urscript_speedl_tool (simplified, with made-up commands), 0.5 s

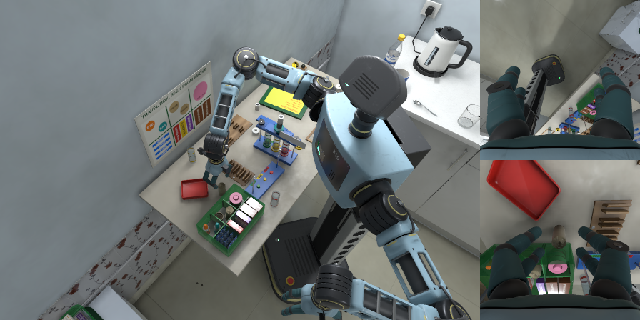R -72 1092 673, 0 100 0, 63 0 78, 52, tips 19 -34 131, 19 34 131, -19 34 131, -19 -34 131. L 192 871 158, 0 100 1, -99 0 11, 112, tips 19 66 131, 19 -66 131, -19 -66 131, -19 66 131. Base. Camera 1190, 1 82 57, 100 -1 0

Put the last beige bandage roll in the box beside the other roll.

right: speedl(in_tool([-0.001, -0.005, 0.069, 0.01, -0.01, -0.02]), a=5)
right: rq_move(169)
right: set_thumb([0.000, 0.016, -0.002])
right: set_index([0.000, -0.018, -0.002])
right: set_middle([0.000, -0.017, -0.002])
right: set_ring([0.000, 0.017, -0.001])
left: speedl(in_tool([0.000, 0.001, 0.000, 0.00, 0.00, 0.00]), a=5)
left: rq_move(0)
left: set_thumb([0.000, 0.000, 0.000])
left: set_index([0.000, 0.000, 0.000])
left: set_middle([0.000, 0.000, 0.000])
left: set_ring([0.000, 0.000, 0.000])
set_base([0.000, 0.000, 0.000])
